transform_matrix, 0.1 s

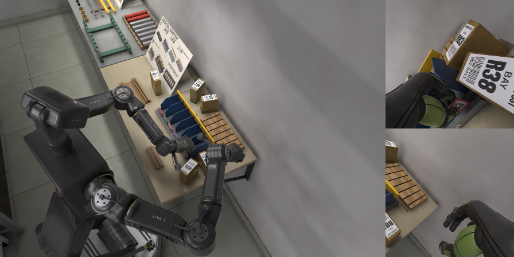R 521 -323 263, 2 1 -100, 100 1 2, 26, tips 15 26 125, 24 67 125, 6 67 125, -10 40 66, -22 39 59. L 494 -79 67, 17 26 -95, -95 30 -9, 1, tips 15 -38 124, 24 -54 125, 7 -53 125, -10 -43 56, -22 -42 50. Base. Camera -17 -668 1326, 41 43 -81, 74 -67 1
right matrix: -0.014 1.000 0.018 0.521 1.000 0.014 0.008 -0.323 0.008 0.018 -1.000 0.263; gripper: 0.026; thumb: 0.015 0.026 0.125; index: 0.024 0.067 0.125; middle: 0.006 0.067 0.125; ring: -0.010 0.040 0.066; little: -0.022 0.039 0.059
left matrix: -0.259 -0.951 0.170 0.494 -0.918 0.297 0.264 -0.079 -0.302 -0.088 -0.949 0.067; gripper: 0.001; thumb: 0.015 -0.038 0.124; index: 0.024 -0.054 0.125; middle: 0.007 -0.053 0.125; ring: -0.010 -0.043 0.056; little: -0.022 -0.042 0.050
base: 0.000 0.000 0.000

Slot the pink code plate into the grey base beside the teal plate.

right matrix: -0.014 1.000 0.018 0.521 1.000 0.013 0.007 -0.323 0.007 0.018 -1.000 0.262; thumb: 0.015 0.026 0.124; index: 0.024 0.068 0.125; little: -0.021 0.039 0.059
left matrix: -0.259 -0.951 0.170 0.494 -0.917 0.297 0.265 -0.078 -0.302 -0.087 -0.949 0.068; gripper: 0.005; thumb: 0.015 -0.035 0.124; index: 0.024 -0.057 0.125; middle: 0.007 -0.056 0.125; ring: -0.010 -0.044 0.055; little: -0.021 -0.042 0.050
